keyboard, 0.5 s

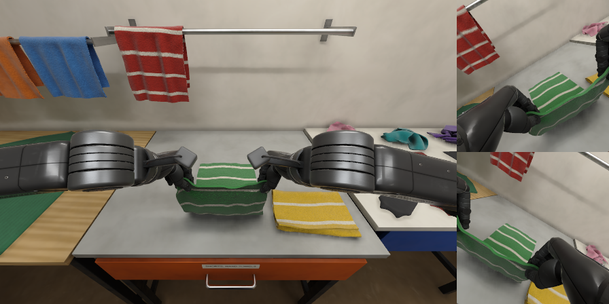R 88 319 286, -20 98 9, -4 -10 99, 0, tips 16 37 124, 22 51 126, 4 48 126, -13 47 122, -28 88 110. L -104 320 287, 20 98 9, -5 10 -99, 0, tips 17 -40 125, 22 -53 126, 3 -47 126, -13 -47 122, -28 -49 109. Base. Head 0 30. Camera 681, 0 60 80, 100 0 0

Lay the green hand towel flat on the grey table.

R> f29 s6 k3 L> f29 s6 k3
